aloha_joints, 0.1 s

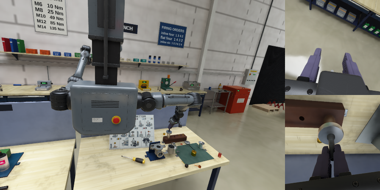R joints 8 95 -41 89 -34 15 68, 405 -610 173, 37 17 -91, -41 91 0, 12. L joints 90 4 -12 53 5 -95 22, 778 269 731, 73 19 -66, 36 -92 14, 47. Torso joints 587. Base. Camera -727 -49 841, 94 -20 -27, -18 -98 9
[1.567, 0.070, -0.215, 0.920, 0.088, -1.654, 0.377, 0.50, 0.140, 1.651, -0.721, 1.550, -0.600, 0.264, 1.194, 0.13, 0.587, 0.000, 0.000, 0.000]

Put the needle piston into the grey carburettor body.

[1.568, 0.070, -0.215, 0.919, 0.088, -1.653, 0.378, 0.50, 0.145, 1.676, -0.722, 1.568, -0.600, 0.268, 1.209, 0.00, 0.587, 0.000, 0.000, 0.000]
